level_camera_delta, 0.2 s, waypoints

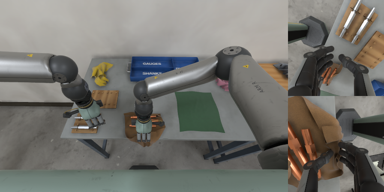R 0 655 209, 0 98 -20, 0 -20 -98, 14, tips 0 -16 145, 23 15 147, 0 15 146, -23 15 146. L -222 546 251, 1 100 -1, -36 1 93, 12, tips 0 16 145, 23 -14 146, 0 -14 147, -23 -14 147. Base. Head 0 54. Camera 676, 0 81 58, 100 0 0

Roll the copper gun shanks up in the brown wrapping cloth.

R500503495499500500499t500501500i500500500m500500500r500500500 L500500500500500500499t500500500i500500500m500500500r500500500 B500500500 E499500
